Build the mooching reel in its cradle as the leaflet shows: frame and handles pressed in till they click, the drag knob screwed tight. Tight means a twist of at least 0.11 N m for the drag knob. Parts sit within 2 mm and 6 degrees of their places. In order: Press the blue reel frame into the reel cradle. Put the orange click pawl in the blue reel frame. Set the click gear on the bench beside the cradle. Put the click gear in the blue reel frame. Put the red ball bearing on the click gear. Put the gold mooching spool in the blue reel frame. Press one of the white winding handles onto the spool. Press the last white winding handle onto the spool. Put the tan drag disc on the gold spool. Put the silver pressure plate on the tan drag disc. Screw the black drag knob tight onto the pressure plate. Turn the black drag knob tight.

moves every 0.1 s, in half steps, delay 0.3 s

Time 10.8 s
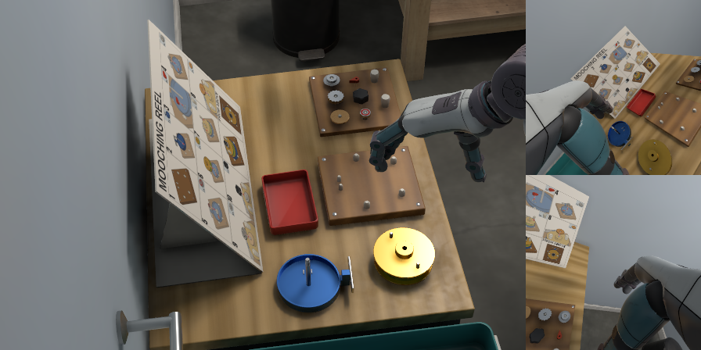C550 R534768600500600500405500530119t521486652i530630654m506630655e613739691 L551755468499600500595501470119t521514652i530370654m506370654e637775398

hold
R500502498500496500500 L496504499500494500500
R500506498500488500500 L488510497500486500500
R500512498500478502500 L480520498500478500500
R499518496500468502500 L472528498500468500500
R499524494500456502500 L460538497500456500500
R500530492500446502500e517546534 L449546497498442500500
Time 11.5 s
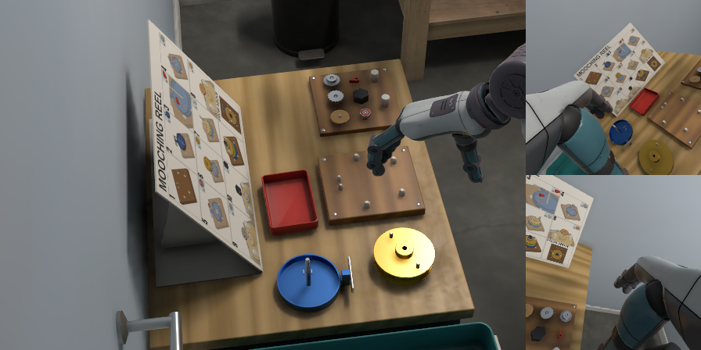C550 R534769599499600500403499525119t521486652i530630654m506630655e613740692 L550756467499600501597501476119t521514652i530370654m506370654e637775398

R500534492500438502500e521548537 L442552496498434502500
R500536492500434502500 L438556495498432502500
R498536491497432503500 L438558495500430502500
R498536489497432503500 L438558495498430502500
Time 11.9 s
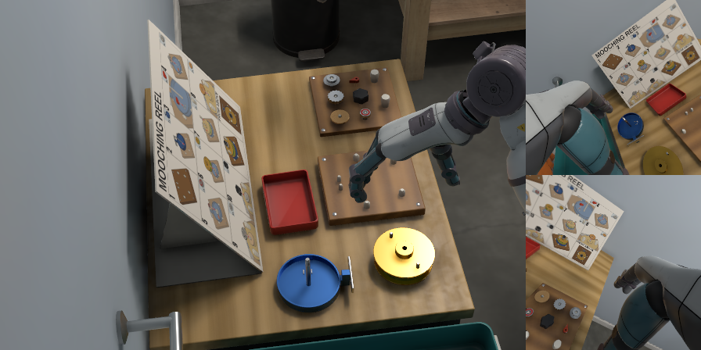C550 R534774598498600501400498491119t521486652i530630654m506630655e616747697 L541764466500600501599500511119t521514652i530370654m506370654e634774399

R498538489498432502500 L436558494498430502500
R498538489498432502500e495554503 L436558494498430500500
R498532491498444502500 L446550496498442500500
R497520493498462502500 L462536498498462500500
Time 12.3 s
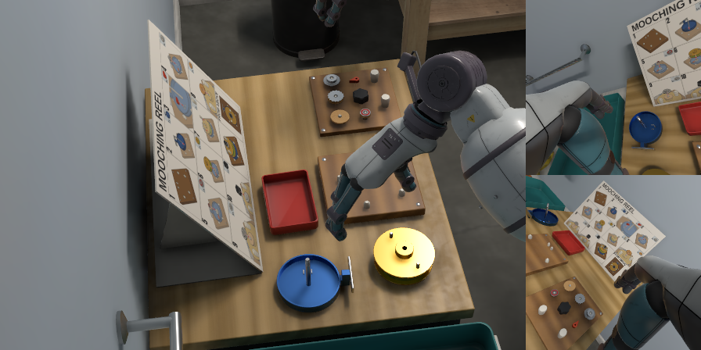C550 R534782595495600499420496440119t521486652i530630654m506630655e618762703 L526778465500600501578500563119t521514652i530370654m506370654e621769403

R499512494500474502500 L476524499498474502500
R501510494500478500500 L480520498498478502500e478480516
R501512496500478500500 L480520500498478500500e481470514
R498514498500478500500 L478520499500478500500e480466516
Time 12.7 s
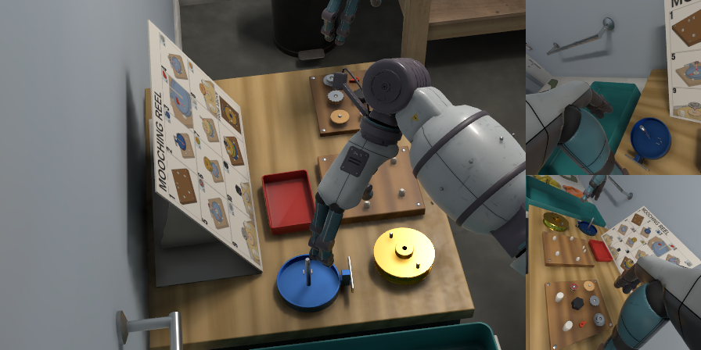C550 R533787594495600497441495419119t521486652i530630654m506630655e617768702 L518785464500600501556499583119t521514652i530370654m506370654e612766408

R497520495500470500500 L469528500500472500500e475464519
R498528489500454502500 L456538495500460500500e458458532
R497538487500440502500 L450544493498454500500e448460540
R493542486500434502500 L456542497498460500500e453470537
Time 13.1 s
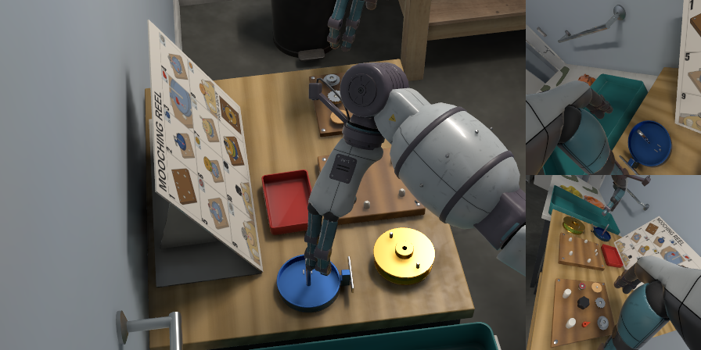C550 R533790593494600497459494409119t521486652i530630654m506630655e614773700 L513791464500600501538499593119t521514652i530370654m506370654e606759412

R491546484502432502500 L468532497498472500500e465478529
R494544482502432502500 L478520497500480502500e477480522
R494542480502436502500 L486512497500486502500
R494540482502442502500
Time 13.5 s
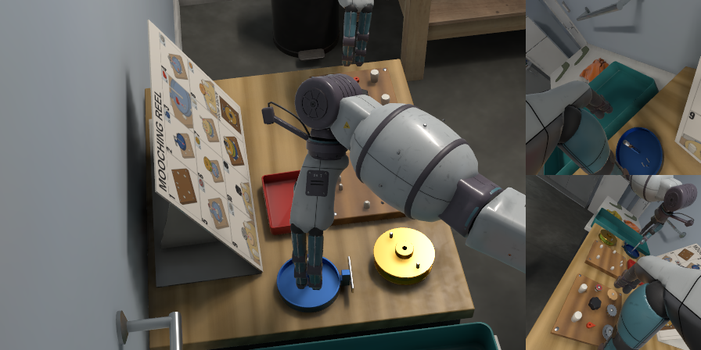C550 R532799590494600494503494400119t521486652i530630654m506630655e607782692 L504799463500600500510500599119t521514652i530370654m506370654e596753419

R493538484504450501500
R493530486504462501500e471502455
R494522489502472500500e480500467
R495514493502482500500e487498477
